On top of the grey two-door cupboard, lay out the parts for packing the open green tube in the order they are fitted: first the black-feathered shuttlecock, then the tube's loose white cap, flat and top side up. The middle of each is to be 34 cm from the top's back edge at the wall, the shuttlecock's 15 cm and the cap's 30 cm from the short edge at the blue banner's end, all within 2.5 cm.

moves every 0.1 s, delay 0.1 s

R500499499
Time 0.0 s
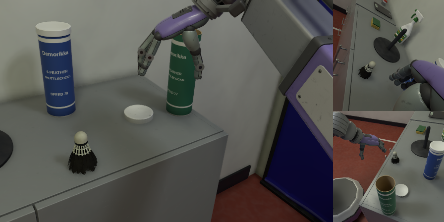C529 R507565408500600500400500495093t515490622i521603619m504605623r487605619l472601598e544524391

R495501497t500504500i500497501m500496500r500496500l500498501
R486505494t500507500i500494502m500493500r500493500l500495503
R474510490500502500500t500510500i500491503m500490500r500490500l500493504
R463514486500504500500t500510500i500490503m500489500r500490500l500493503
R455517482500507500500t500511500i500489502m500489500r500490500l501493503
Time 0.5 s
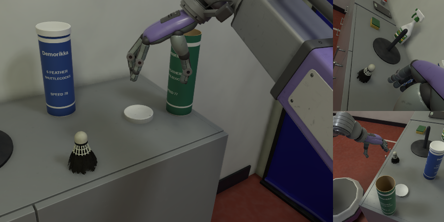C529 R500568405500600500400500496082t515499622i521596621m504596623r488596620l472596602e539526389

R451518480500510500500t500505500i500499500m500500499r500495500
R450519480500512501500t500511500i500495501m500498500r500495500l500495502
R449521480500512501500t500498500m500498500r500500499l500501500
R453522482501510501500t500499500i500495501m500494501r500497500l500499500
R458525483501507501500t500500499m500495500l500498501
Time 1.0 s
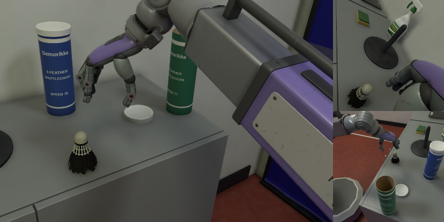C529 R475578396501600499401501514065t515508622i521587623m504589623r488588619l472590604e519534379

R470523487501505501500t500503500m500499500
R482521492t501514499i500494500m500497499r500499500
R492514497t500499500i500502500m500499500l500501500
Rt500501500i500503500l500499500
Rt500509499i500497500m500496500
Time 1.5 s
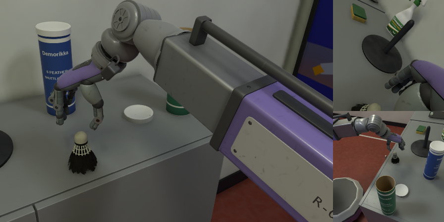C529 R463588392500600500402500520056t515513622i521584623m504585623r488586620l472588605e508543372

Rt500498500i500501500m500501500l500499500
Rt500499500i500501500m500500499
Rt500492500i500502499m500502500
Rt500496500
R501499499
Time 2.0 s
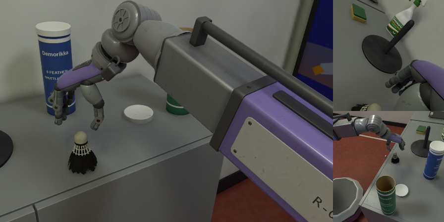C529 R463588392500600500402500520058t515512622i521585623m504585622r488586620l472586605e508544372

hold
hold
Ri500497500l500502500
R501505500t500503500i500492500m500496500r500497500l500503499
R502511500t500506500i500489500m500493500r500493500l500499500
R502517500t500510500i500489500m500490500r500490500l501495502
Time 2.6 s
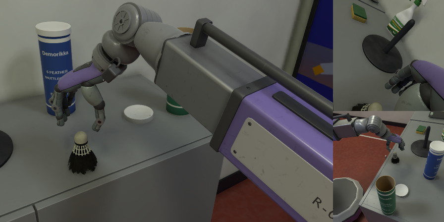C529 R463590392500600500402500520052t515513622i521578623m504581623r488583620l472588605e508545372

R501520499t500509500i500489500m500489500r500489500l501491502
R500518499t500507500i500490500m500489500r500489500
R500514499t500505500i500491500m500489500r500489500l500493502
R501507500t500504500m500489500r500489500l500493501
Rt500506500m500495500r500494500l500491501
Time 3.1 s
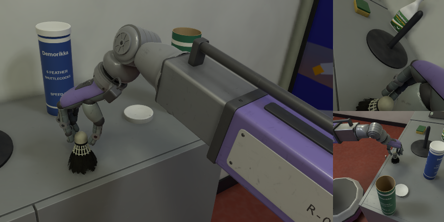C529 R464598392500600500402500520025t515523622i521563623m504564623r488565620l472576607e509552372

Rt500508500i500497500m500496500r500495500l500490500
Rt500501500i500501500m500499500
Rt500503499i500498500m500497499r500495500l500492500
Rt500507497i499495499m500496498l500492500
Ri499496499
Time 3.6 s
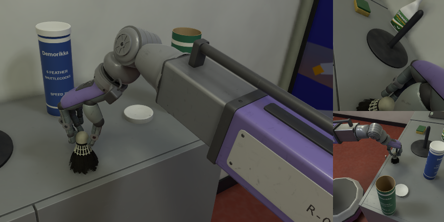C529 R464598392500600500402500520021t515526622i521562623m504562623r488559620l472564608e509552372

R500495500t500509498i500495499m500494499r500497500l500494500
R501487500
R507480506
R518477516t501509498
R529480527
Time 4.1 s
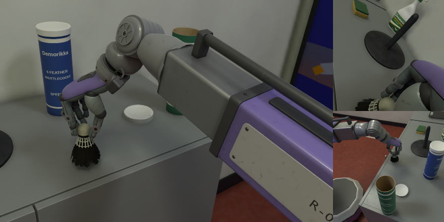C529 R465593394500600500402500520019t515526622i521560622m504561624r488555620l472557608e509549373

R538487535
R542494539
R543498540
R543499540
R544500540
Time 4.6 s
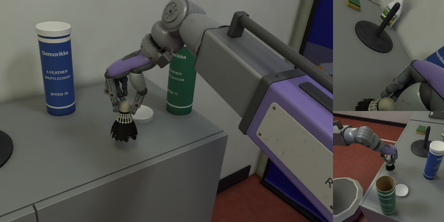C529 R486588412499600500402499520019t516526622i521560622m504561624r488555620l472557607e525544387

R542503539500500499500
R539509536
R531514529
R521518519
R510518509
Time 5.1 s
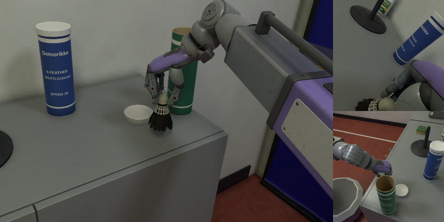C529 R505593429500600500402500520019t516526622i521560622m504561624r488555620l472557607e541546403

R504515503
R500509499
R500504499
hold
Rt500510497i499497499m501495497
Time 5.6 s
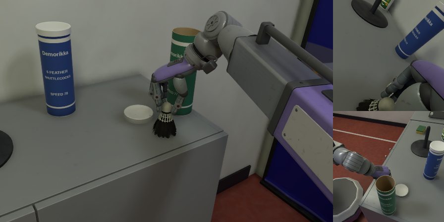C529 R507598430500600500402500520019t516526622i521560622m504560624r488555620l472557607e544552405

hold
hold
hold
R499499499
hold
hold
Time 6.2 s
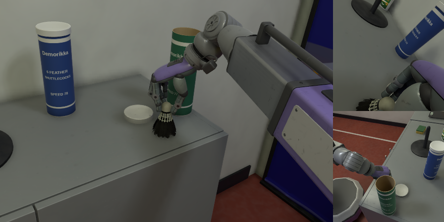C529 R507598430500600500402500520019t516527622i521561622m504561623r488555620l472557607e544552405

hold
R500500499t499505499i500498500m500497499
Rt501500500i500501500m500499500
R500500499t500499500m500501500r500501500l500501500
R500500499i500501500
Rt500499500i500502500m500501500r500502500l500502500
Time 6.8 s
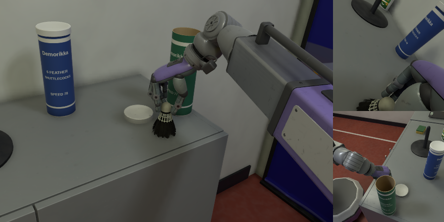C529 R507598430500600500402500520022t516525622i521562623m504562623r488555620l472557608e543552405

R500499499i500503500m500502500r500502500l500502500
R500493499t500495500i500505500m500506500r500505500l499507500
R499485499t500493500i500509500m500512500r500507499l500511500
R498476499500504500500t499491500i500512500m500513500r500517500l499515500
R496472499500509500500t499491500i500513500m500513500r500520500l500515499
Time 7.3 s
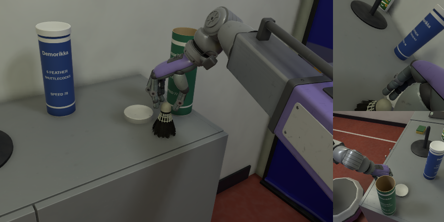C529 R507595430500600500402500520036t516520622i521570623m504571623r488562619l472567608e543550405

R490476497500515500500t499490500i500513500m500511500l500514498
R483485496500518500500t500489500i500512500m500511500r500514500l501514497
R479495496500519500500t500489500i500511499m500511500r500514500l502509497
R478501496501519500500t500489500i500510499m500511500r500513500l501511496
R480505496501519500500t500489500i500510498m500511500r500510500l500511496
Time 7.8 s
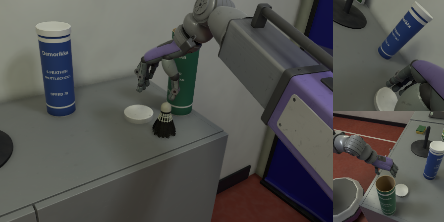C529 R499587429500600499411501546071t515504622i521590623m504590623r488589620l473587605e537542398

R481507497500519501500t500489500i500510498m500511500r500508500l499510496
R482509501500519501500t500491499i500509497m500510499r500509500l499509496
R483509504500519500500
R487510508501519500500t500498500
R489509511501519500500m500501500r500503500
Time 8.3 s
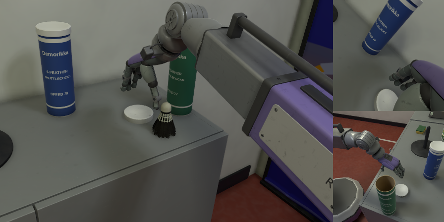C529 R490591430500600499432500573093t515490622i521603619m504604623r487603620l472601599e526546392

R493509515500519500500
R495509517500519500500
R498510520501519500500
R499511521501519500500
R500516522500518500500
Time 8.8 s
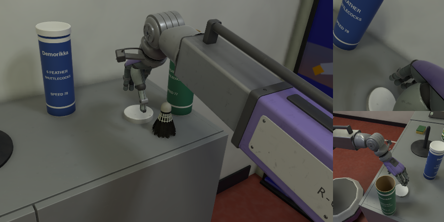C529 R488597439500600500460500592093t515490622i521603619m504605623r487605620l472602598e517550394

R500521521500516500500
R501522515
R501519507501503499500r500501500
R501512502
hold
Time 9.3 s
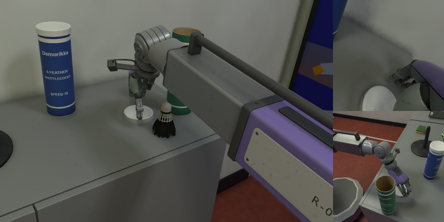C529 R488607447500600500478500597093t515490622i521603619m504605623r487606620l472602598e512558400

R500500499500500500500
hold
R500499500
hold
hold
R501498500
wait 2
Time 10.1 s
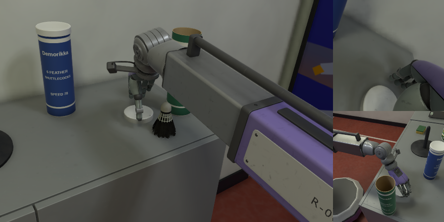C529 R488607447500600500478500597093t515490622i521603619m504605623r487606619l472602598e512559400

hold
R500500500
R500502500
R501503501
R501503501
R501503501
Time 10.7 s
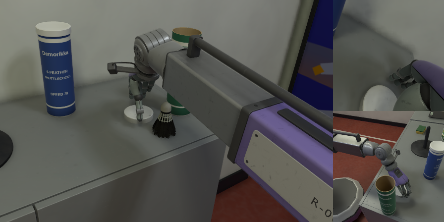C529 R488608448500600500478500597093t515490622i521603619m504605623r487606619l472602598e512560400

R500504500
R500505500
R500505500
R501505500
R501505499
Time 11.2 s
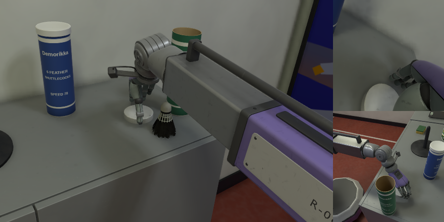C529 R488611448500600500478500597093t515490622i521603619m504605623r487606619l472602598e512562401

R500505499
R500505499
R500505499
R500505499
R500505499
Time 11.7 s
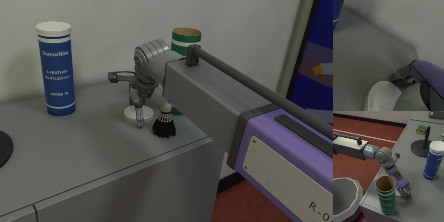C529 R488614448500600500478500597093t515490622i521603619m504605623r487606619l472602598e512564401

R500499499
hold
hold
hold
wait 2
R501498500i500499500m500499500r500499500l500499500
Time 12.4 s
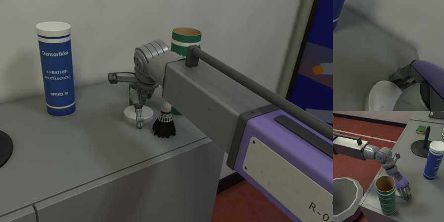C529 R488614448500600500478500597093t515490622i521603619m504605623r487606619l472602598e512565401

Rt500504500i500496501m500495500r500495500l500497502
R500498500t500508500i500494502m500492500r500492500l500495503
Rt500510500i500492503m500490501r500490500l500493504
Rt500511500i500493502m500489500r500490500l501493503
Rt500511500i500493502m500489500r500490500l501493503
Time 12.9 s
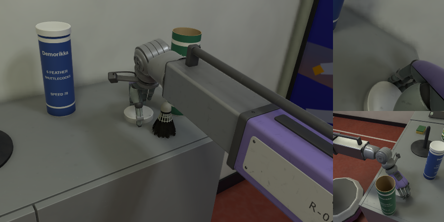C529 R488614448500600500478500597082t515499622i521596621m504596623r487596620l472595602e512564401

Rt501500500i500492501m500501500r500490500l501492503
Rt500503500i500499500m501500500r500498500l500497501
Rt500509501i500499500m500499500
Rt499514500i500497501m500496500r500500499
Ri500494501r500499500
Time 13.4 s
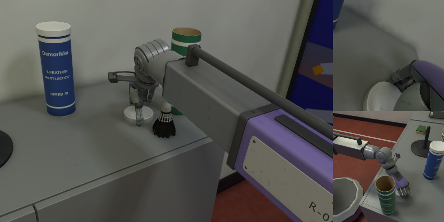C529 R488614448500600500478500597078t515501622i521593622m504595623r487589620l472589604e512564401

Rt500514500i500491502m500493500r500498500
Rr500497500l500498501
hold
Rt500514500i500493501
R501499499
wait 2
R500500499
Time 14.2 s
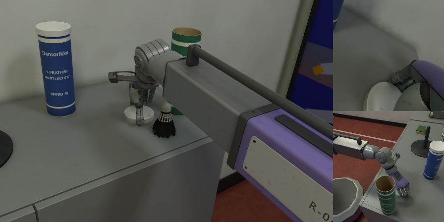C529 R488614448500600500478500597077t515501622i521592622m504594623r487588619l472587605e512564401

hold
hold
R500492499
R499484496
R496478486
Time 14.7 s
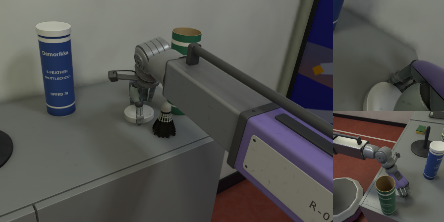C529 R488612448500600500478500597077t515501622i521592622m504594623r487588619l472587605e512564401

R491478474
R487482461i499495501r501497500
R483489452
R482496448
R482501448
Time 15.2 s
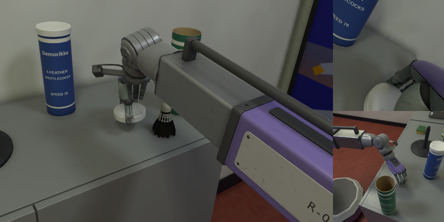C529 R482604431500600500478500597076t515501622i521591622m504594623r487588619l472587605e508557388

R483507452
R485513459
R490517471
R495517484t499514500
R498515493
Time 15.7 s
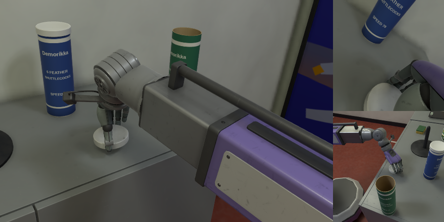C529 R474609411500600501478500597076t515501622i521591622m504594623r487588619l472587605e502561368

R499512498
hold
hold
R501500500
hold
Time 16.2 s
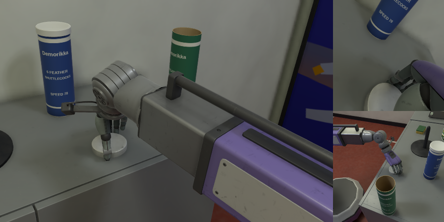C529 R473613410500600500478500597076t515501622i521591622m504593623r487588619l472587605e502565367

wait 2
Rt499511500i500496501m500496500
R500499500t500504500i500499500m500499500r500499500
Rt500499500i500501500m500501500r500501500
Rl500501500
Rt500499500i500501500m500501500r500501500
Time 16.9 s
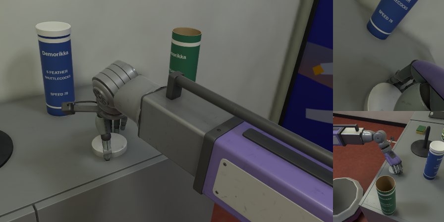C529 R474613410500600500478500597078t515501622i521592622m504594623r487589619l472587605e502565367

Rt500499500m500501500r500501500l500502499
Rt500497500i500503499m500503500r500503500l500503499
R501497499t500493499i500507498m500506500r500507500l500507497
R501490499t500492500i500509498m500509500r501511501l500510495
R500480500t500493500i500508498r501510501
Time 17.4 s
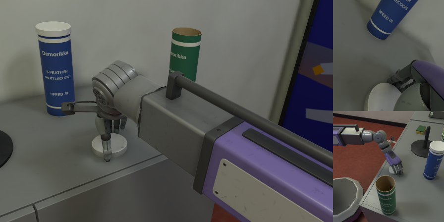C529 R474613410500600500478500597089t515495622i521598621m504600623r487595619l472593603e502563367

R500467500l500507496
R500457500t500499500r500503500
R501453499r500503499
R501456499
R500465500
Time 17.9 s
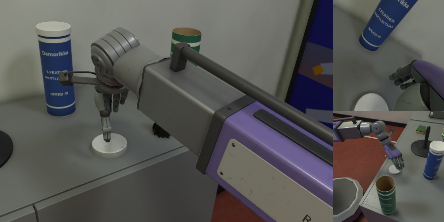C529 R474597410500600500478500597093t515490622i521604619m504605623r488604620l472601598e501551367

R500476500
R500488500
hold
hold
hold
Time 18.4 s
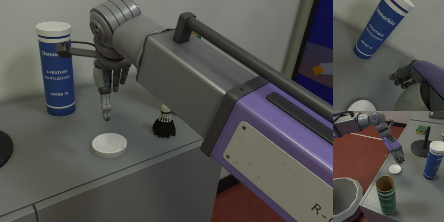C529 R474586410500600500478500597093t515490622i521604619m504605623r488605619l472601598e501542367

hold
hold
hold
hold
hold
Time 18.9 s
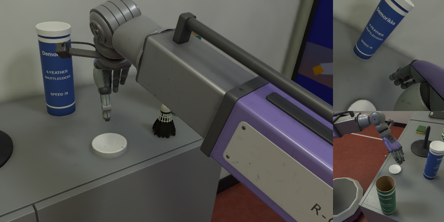C529 R474586410500600500478500597093t515490622i521604619m504605623r488605619l472601598e501542367

hold
hold
hold
hold
hold
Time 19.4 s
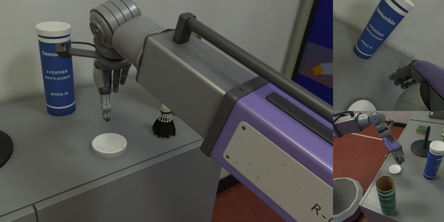C529 R474586410500600500478500597093t515490622i521604619m504605623r488605619l472601598e501542367

done
